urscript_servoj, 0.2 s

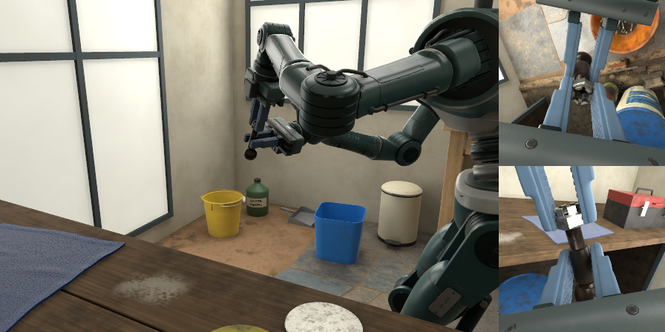R joints 25 -9 -45 85 -134 22 -54, 488 231 164, 49 87 -1, 81 -45 37, 20. L joints 65 59 -51 115 -101 90 -72, 470 238 210, 32 -20 -93, -79 49 -37, 21. Torso joints 431. Camera 11 1098 382, 47 -84 -28, -87 -49 -1
servoj([0.4373, -0.1553, -0.7941, 1.4748, -2.3385, 0.3826, -0.9387]) # right
rq_move(209) # right
servoj([1.1387, 1.0297, -0.8981, 2.0112, -1.7705, 1.5638, -1.2601]) # left
rq_move(206) # left
set_torso([0.431])

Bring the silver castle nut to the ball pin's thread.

servoj([0.4384, -0.1535, -0.7965, 1.4764, -2.3349, 0.3793, -0.9410]) # right
rq_move(255) # right
servoj([1.1481, 1.0394, -0.9161, 2.0128, -1.7645, 1.5450, -1.6829]) # left
rq_move(255) # left
